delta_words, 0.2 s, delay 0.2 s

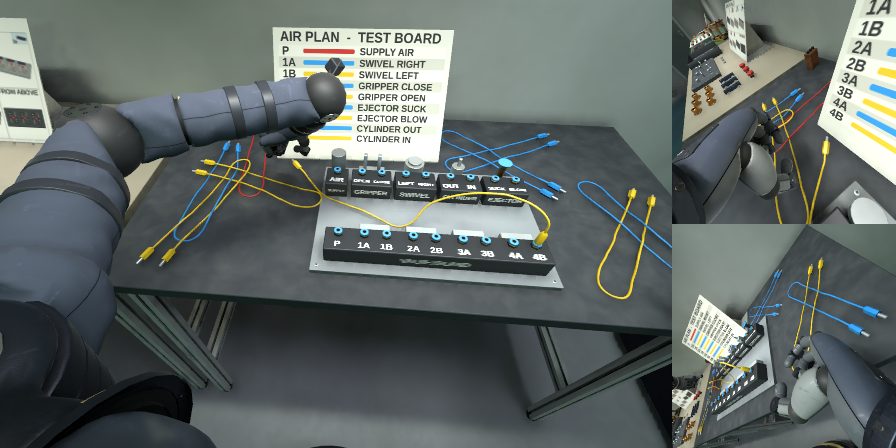R 558 424 241, -95 13 30, 33 40 86, 13, tips 17 27 107, 18 67 107, 6 43 75, -10 40 66, -21 39 59. L -102 435 594, 5 96 28, 94 5 -34, 13, tips 17 -27 107, 17 -67 108, 6 -44 74, -10 -40 66, -22 -39 59. Base. Head 26 49. Camera 527, 0 75 66, 100 0 0

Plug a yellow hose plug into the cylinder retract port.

R right 0 tipaway 0 close 1t500500500m500500500r500500500l501500501 L right 16 down 40 away 32 tipaway 4 ccw 19 tipright 3 open 1t499501500i500499500m500500500r500500500l501500499 B500500500
